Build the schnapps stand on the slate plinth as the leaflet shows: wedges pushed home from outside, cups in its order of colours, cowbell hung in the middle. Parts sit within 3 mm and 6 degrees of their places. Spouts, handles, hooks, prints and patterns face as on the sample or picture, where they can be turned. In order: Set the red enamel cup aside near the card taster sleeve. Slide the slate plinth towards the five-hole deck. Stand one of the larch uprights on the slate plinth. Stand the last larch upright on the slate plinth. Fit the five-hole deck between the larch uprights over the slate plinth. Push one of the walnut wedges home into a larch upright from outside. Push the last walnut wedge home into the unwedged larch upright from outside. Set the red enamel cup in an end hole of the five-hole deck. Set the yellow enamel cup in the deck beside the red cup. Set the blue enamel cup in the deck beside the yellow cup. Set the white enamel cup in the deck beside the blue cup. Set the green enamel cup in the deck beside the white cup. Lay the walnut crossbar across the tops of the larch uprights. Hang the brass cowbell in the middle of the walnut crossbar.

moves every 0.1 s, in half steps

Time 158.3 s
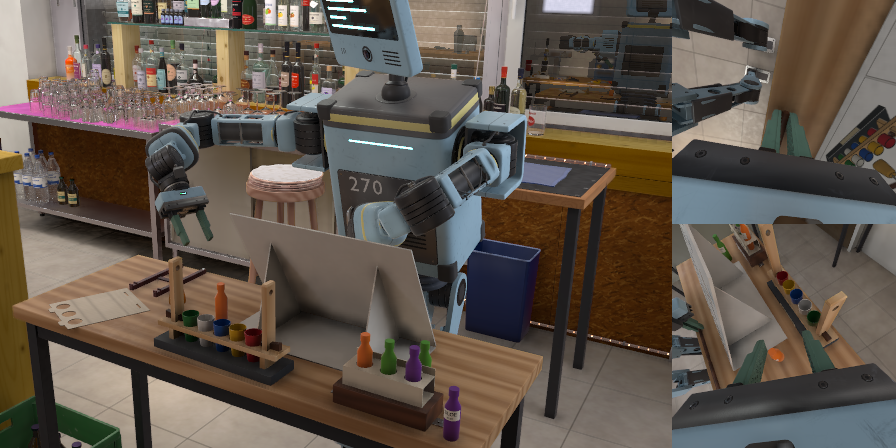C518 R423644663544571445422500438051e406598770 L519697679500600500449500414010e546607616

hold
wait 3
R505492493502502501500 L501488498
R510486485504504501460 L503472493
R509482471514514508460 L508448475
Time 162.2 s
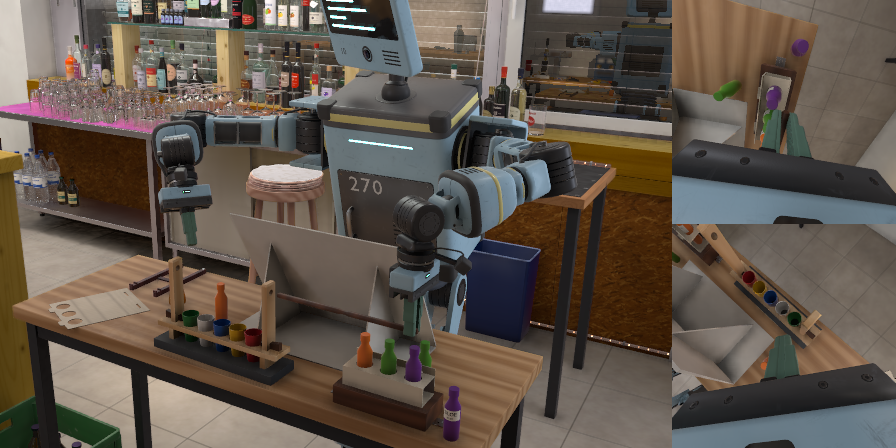C518 R422641650520587454408500460000e403595751 L537652562500600499447499415010e603583601

hold
L500500500502500501500
hold
hold
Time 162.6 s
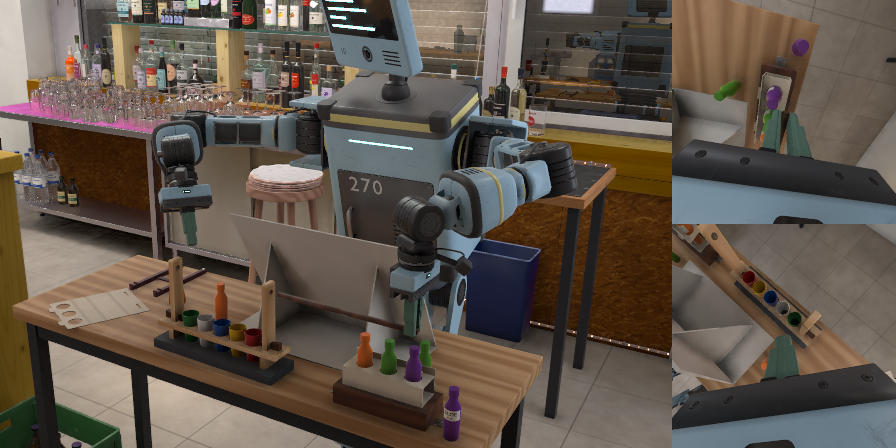C518 R422641650520587454408500460000e403595751 L537652562499600500447500415010e603583601

hold
L497500503
L494500504
L491500507
L487500510
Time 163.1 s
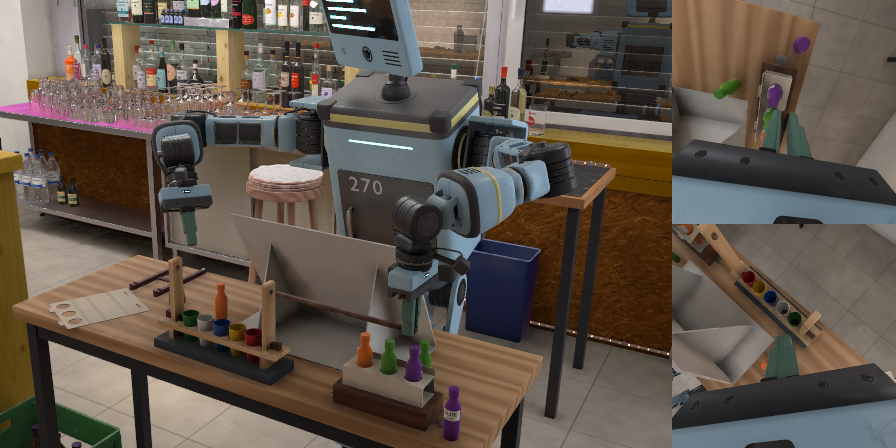C518 R422641650520587454408500460000e403595751 L536652563499600500447500415010e602583601

L486500509
L486500509
L486500508
L489500506
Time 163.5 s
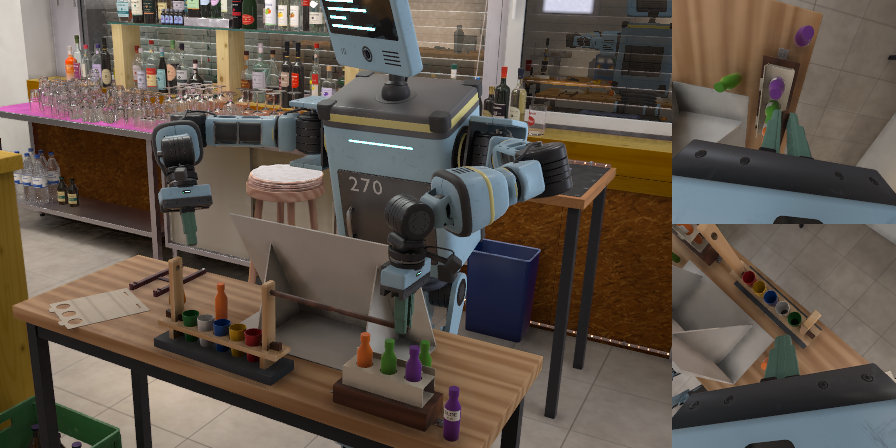C518 R422641650520587454408500460000e403595751 L533652564499600500447500415010e600583601

L489500506
L488500508
L491500505
L495500502
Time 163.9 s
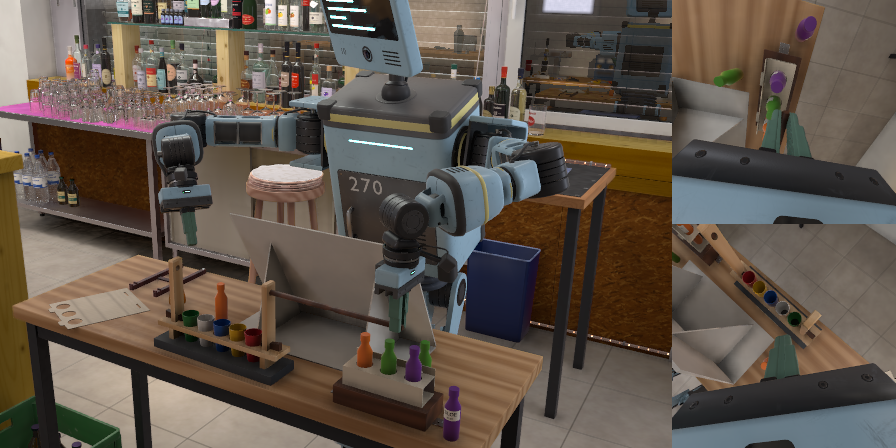C518 R422641650520587454408500460000e403595751 L531652566499600500447500415010e599583601

hold
L499498502
hold
hold
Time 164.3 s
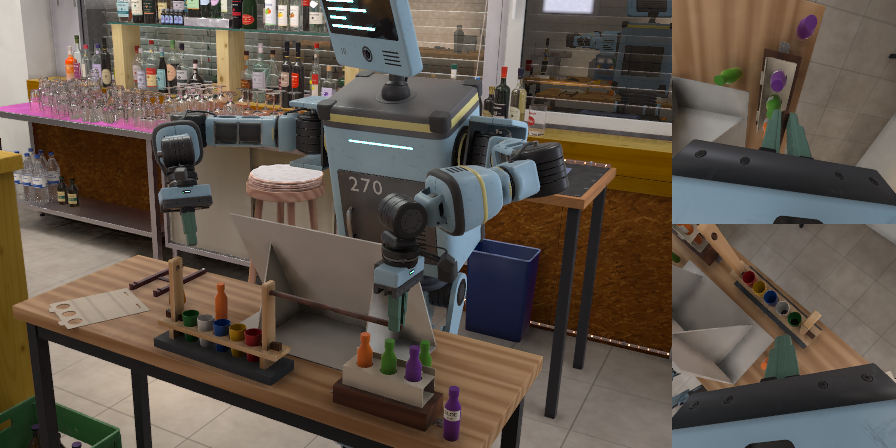C518 R422641650520587454408500460000e403595751 L530652566499600500447500415010e598583601

hold
L492500503
L483500511
L466500521
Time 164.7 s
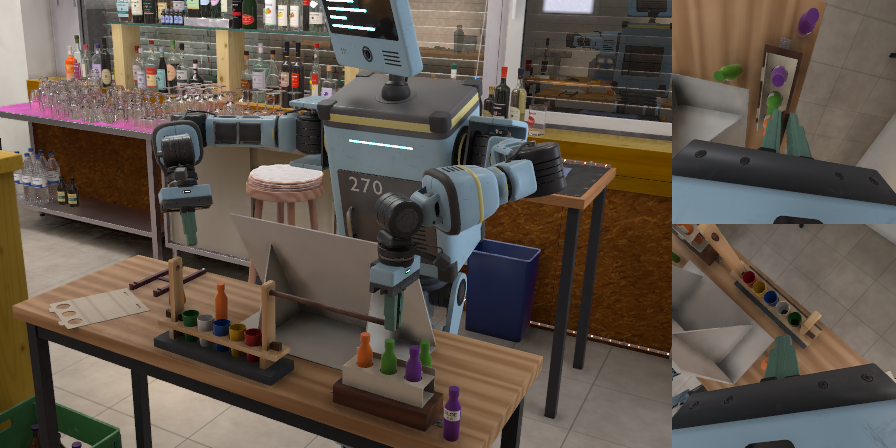C518 R422641650520587454408500460000e403595751 L528652568499600500447500415010e597583601

L449500532
L437500540
L432500542
L427500544e437492507
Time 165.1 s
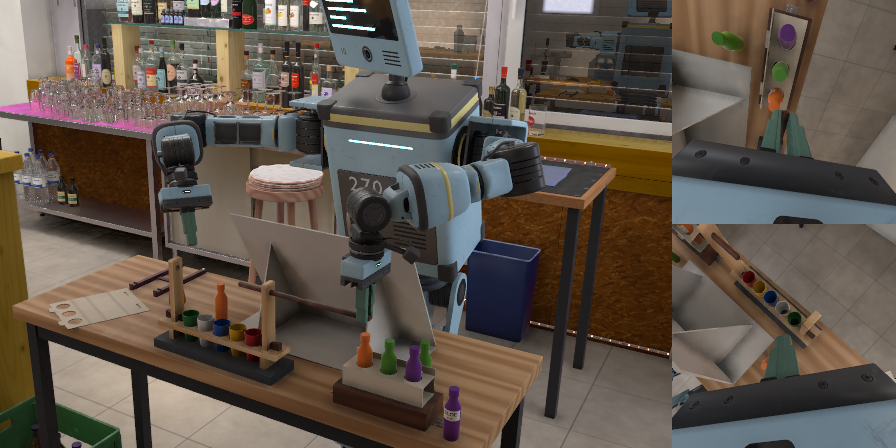C518 R422641650520587454408500460000e403595751 L514652576499600500447500415010e588583601

L426500546e436492509
L426498546
L429500545
L429498545
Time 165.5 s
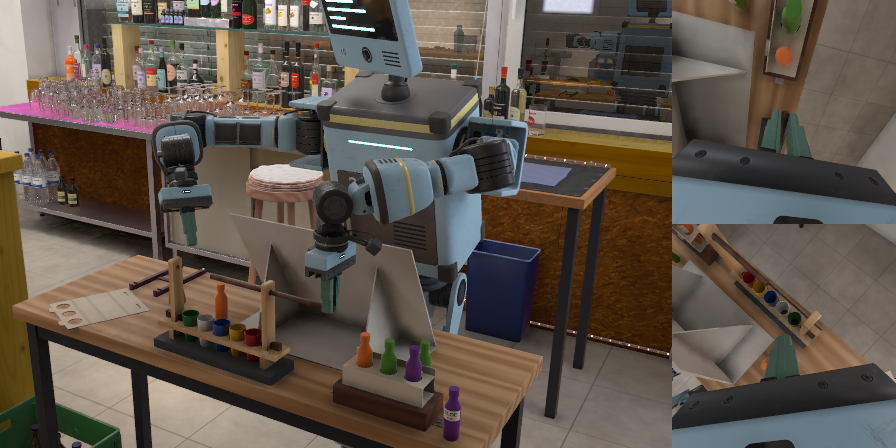C518 R422641650520587454408500460000e403595751 L497652586499600500447499415010e573582603

L429500543
L435500541
L443502536
L460500525
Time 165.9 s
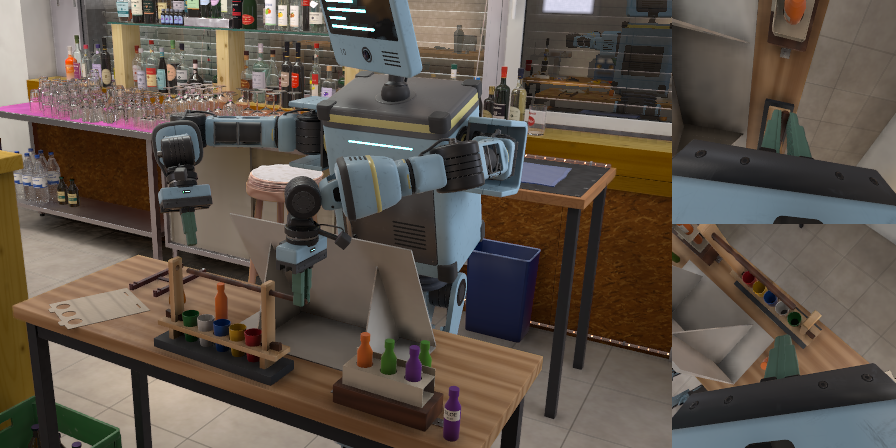C518 R422641650520587454408500460000e403595751 L485652594499600500447500415010e560584608

L477500515
L491500505
L497500501
hold
hold
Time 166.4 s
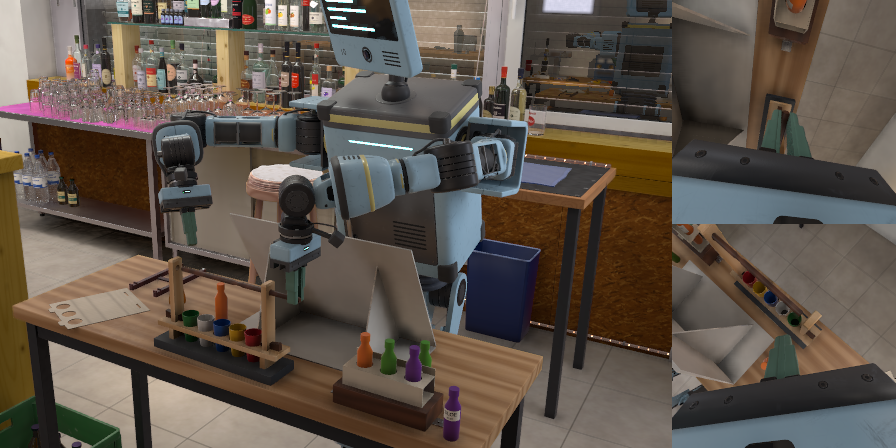C518 R422641650520587454408500460000e403595751 L482652596499600500447499415010e557584609

hold
L497500501
L494500504
L491500507
L488500508
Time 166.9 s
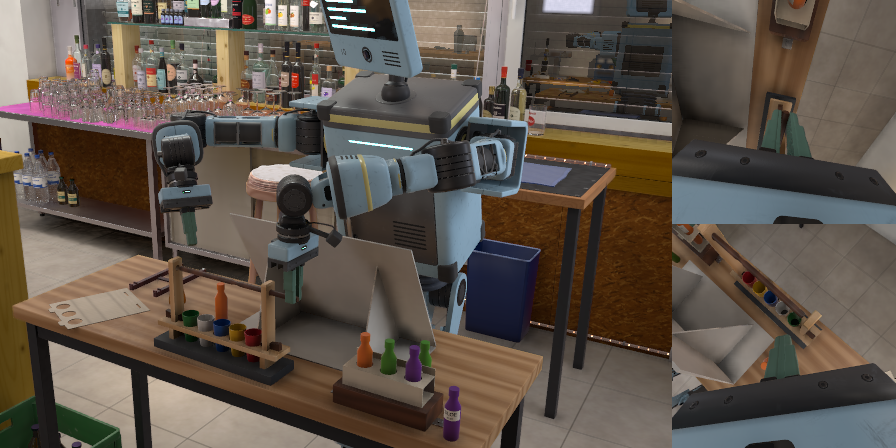C518 R422641650520587454408500460000e403595751 L480652597499600500447499415010e556584610

L486500509
L486500509
L486500508
L489500506
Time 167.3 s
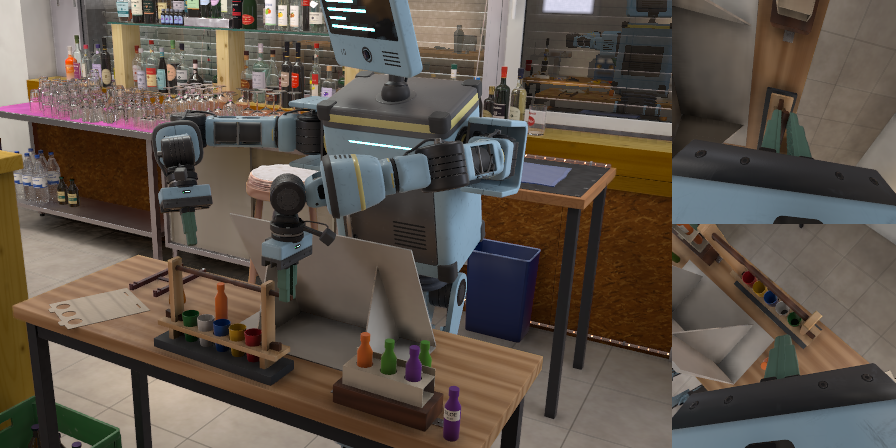C518 R422641650520587454408500460000e403595751 L477652598499600500447499415010e553585612

L491500505
L494500504
hold
hold
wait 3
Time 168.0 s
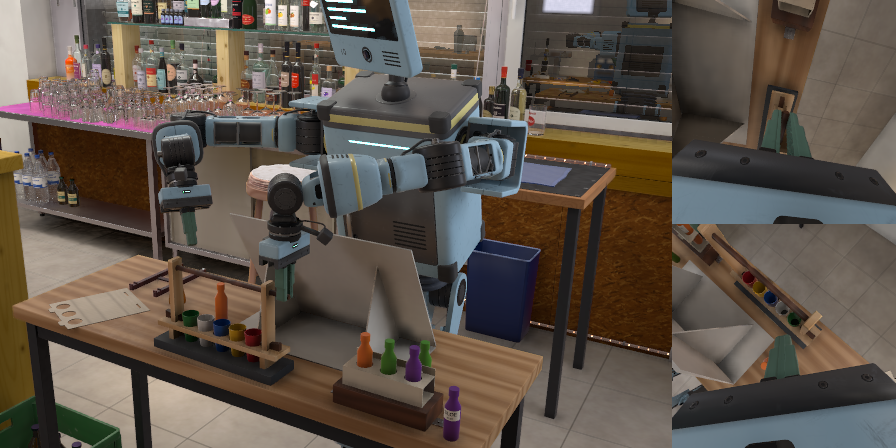C518 R422641650520587454408500460000e403595751 L476652599499600500447499415010e552585612

L495500502
L489500506
L480500512
L476500516
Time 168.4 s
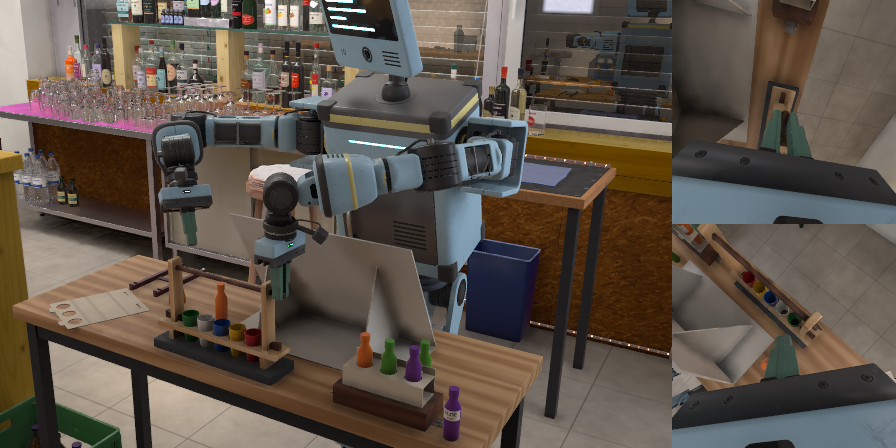C518 R422641650520587454408500460000e403595751 L474652600499600500447499415010e550586614

L480500513
L486500509
hold
hold
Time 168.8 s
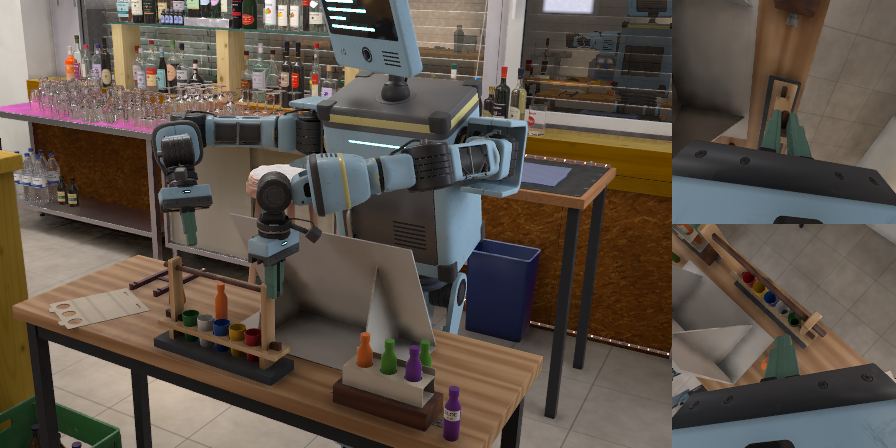C518 R422641650520587454408500460000e403595751 L471652603499600500447499415010e547586616

hold
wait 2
L500500500498500499515
hold
L499500502500500500500
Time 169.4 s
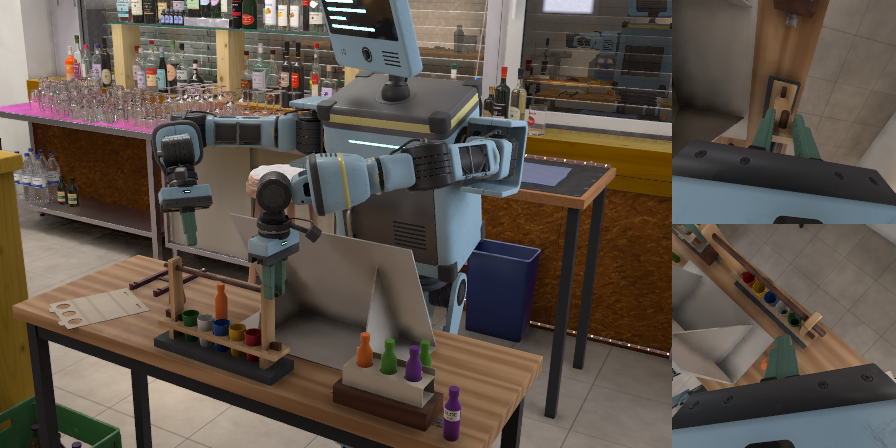C518 R422641650520587454408500460000e403595751 L471652603499600499447499415025e546586616

L500500500
R500504506502500501500 L500492500
R497508518505498504500 L500480500
R495518539513494510500 L507468494
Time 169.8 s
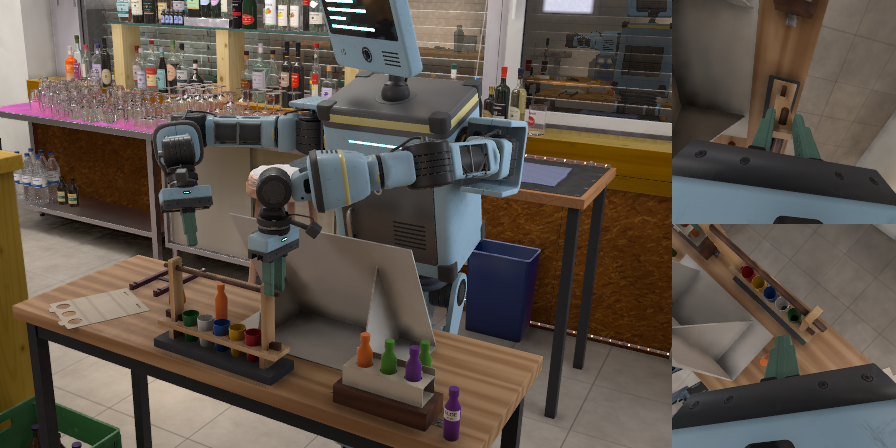C518 R422642652518589457409499459000e403595752 L471649602499600499447499415025e547585616

R490530563522490520500 L519462484
R488540581533486526500 L541460467500500500535
R486546596540484531500e502492516 L568462447
R484548601542482529540 L584470440
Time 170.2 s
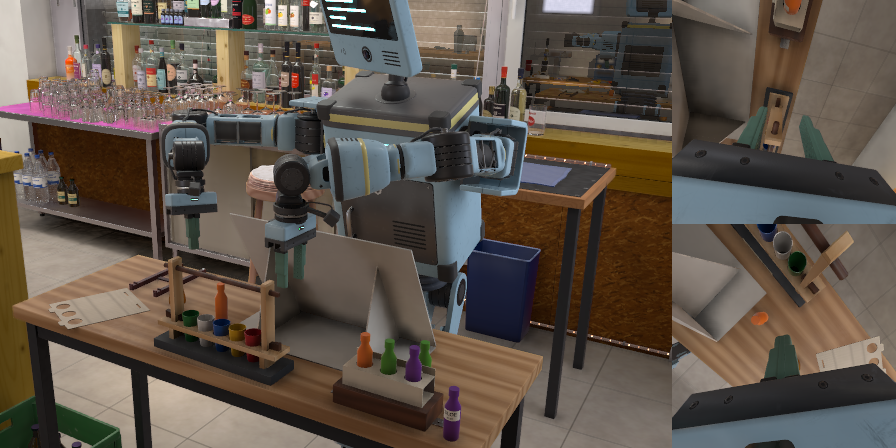C518 R419651671503598482415493448000e404595756 L482640594499600499447499415053e556580611

R483546603543482528540 L584476445
R484550606545482526540 L569486461e563482477
R482548605546482525540 L546488475498500499500e544484487
R483548599541486521540 L527492487
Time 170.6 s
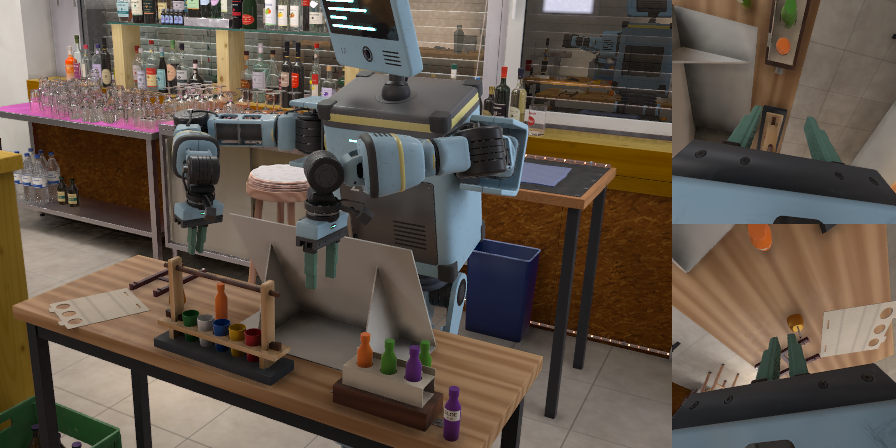C518 R415662694484598514424497435019e404596759 L495637586499600498447498415060e570576606

R483548588531490514540
R486544568520492508536
R491532539511496504500
R493520517
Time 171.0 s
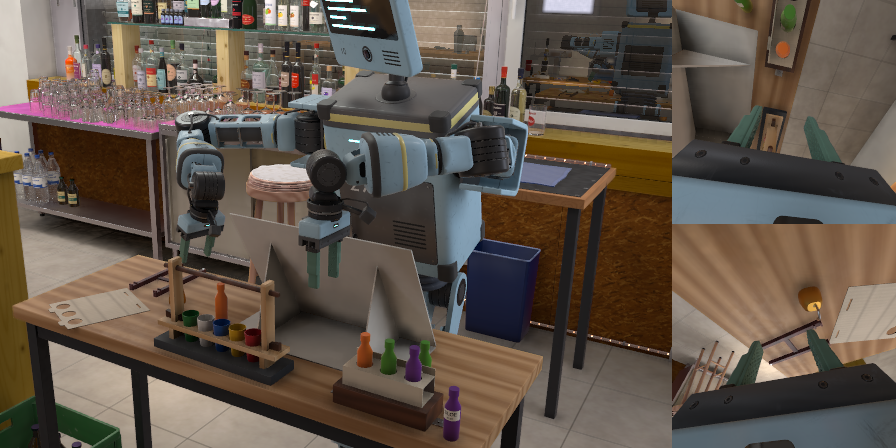C518 R412670706478594526427501432063e405599764 L496637586499600498447498415060e571576606

R498510506
hold
hold
hold
B505499500
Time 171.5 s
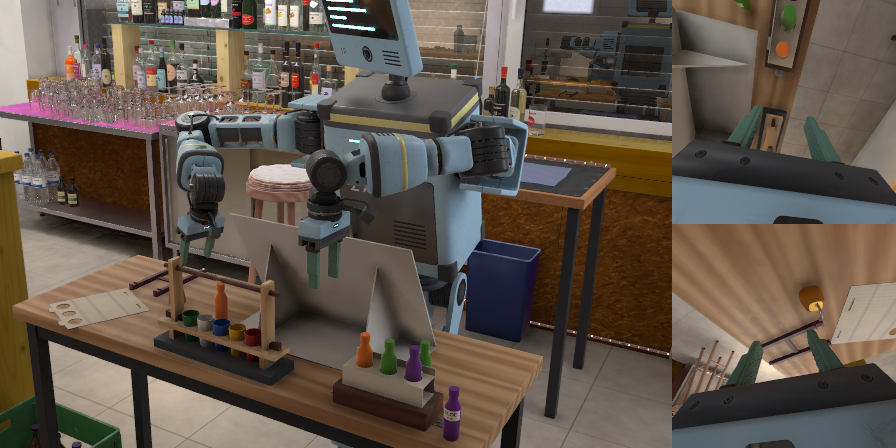C518 R412671707478594526427501432063e405599764 L496637586499600498447498415060e571576606

B516496500
R497500497 B529494500
B535493501
B530494501
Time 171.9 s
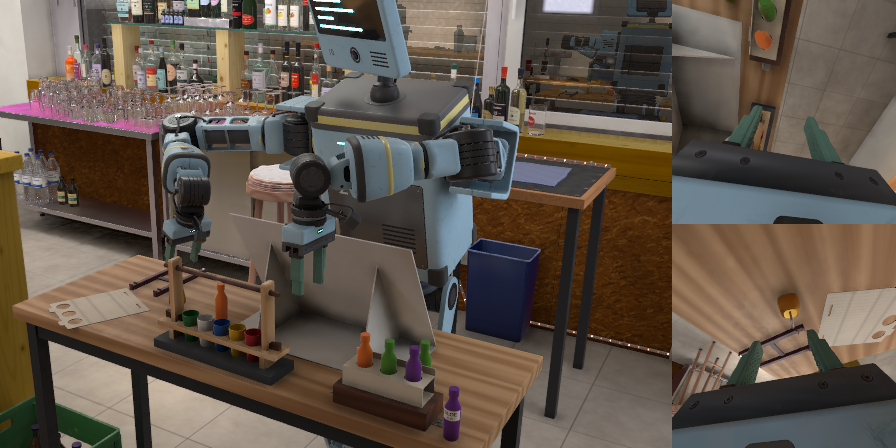C518 R403671697478594526427502432063e398599756 L487637576500600499448499415060e564576598

B515497500
R506496507
hold
hold
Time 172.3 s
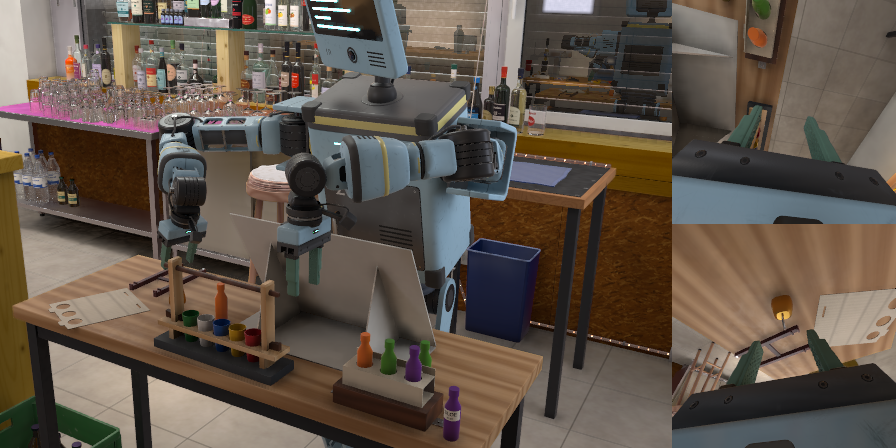C518 R403670696477594525427501432063e395599753 L487636576499600498447498415060e561576595

hold
hold
hold
hold
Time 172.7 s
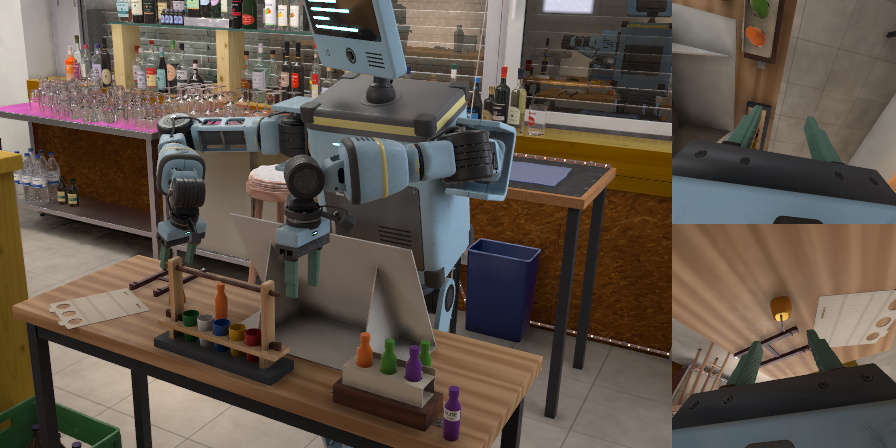C518 R403671696478594526427501432063e395599753 L487637575499600498448498415060e561576595

hold
hold
R499508497
R500518500
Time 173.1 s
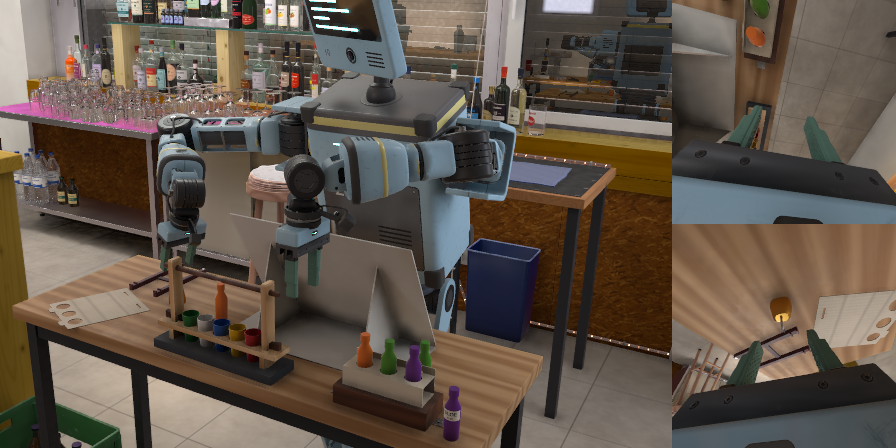C518 R402671696478594526427501432063e395599753 L486637575499600498447498415060e561576595

R502534501
R503550499
R501566498500502500500
R500574500
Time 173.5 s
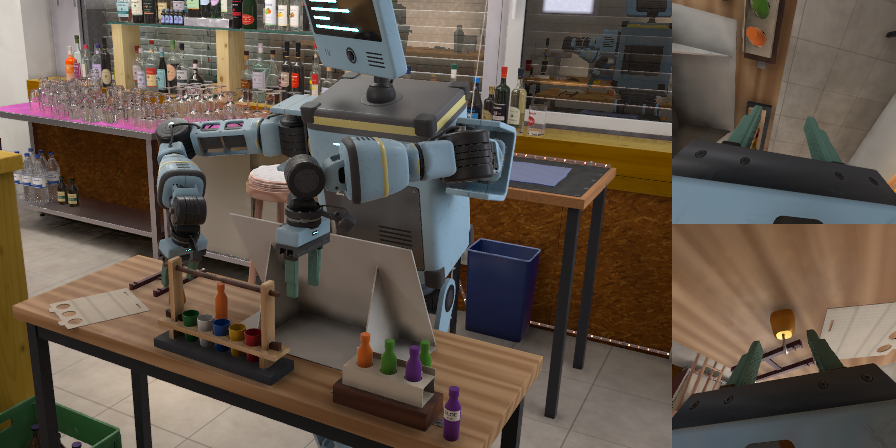C518 R403684695478594526426501432063e395602750 L487637575499600498448498415060e561576595

R500568500
R500558500
R500540500
R500524500
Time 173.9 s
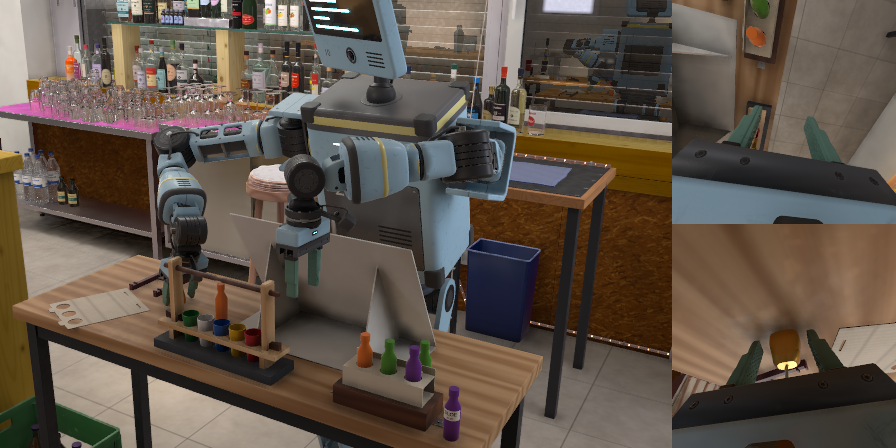C518 R403695696478594526426501433063e395607746 L486637575499600498447498415060e561576595

R500510500
hold
R500500500
R500500500500500500460
R500500500500500500460
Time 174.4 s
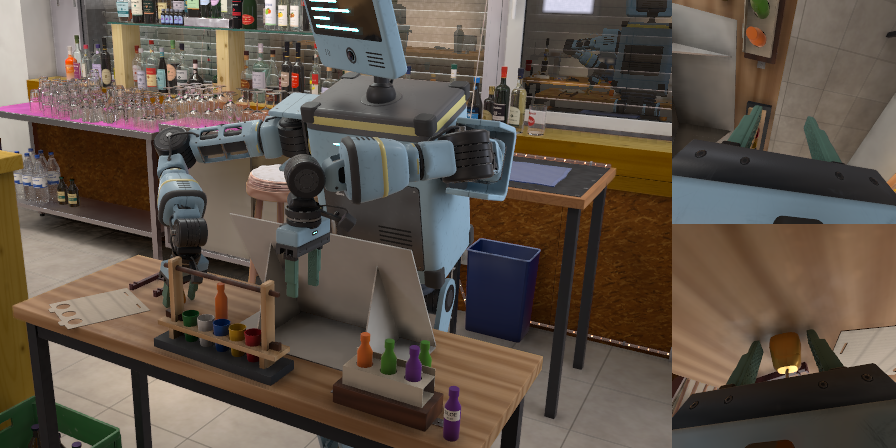C518 R403696695478594526426501432057e395607746 L487637575499600498447498415060e561576595

R500500500500500500460
R500500500500500500460
R500500500500500500490
R500500500500500500490
R500500500500500500490
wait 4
R501488498
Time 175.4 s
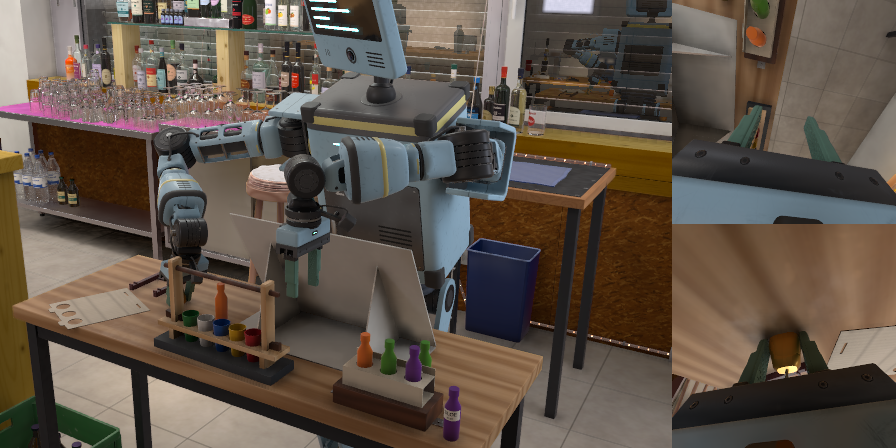C518 R403695696478594526426501432041e395607746 L486637575499600498447498415060e561576595

R502470494
R506446479500504500500e496478494
R510428463498508499500e495474481
R514416448498514499500
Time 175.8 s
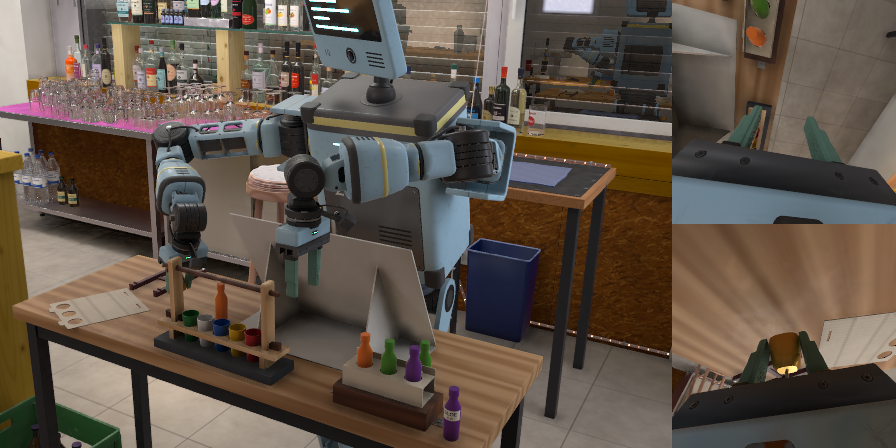C518 R404683690479594526423501436041e394604745 L486637575499600498447498415060e561576595

R518412443496522499500
R520412437496528499500
R520416437496534499500
R520418433496538499500
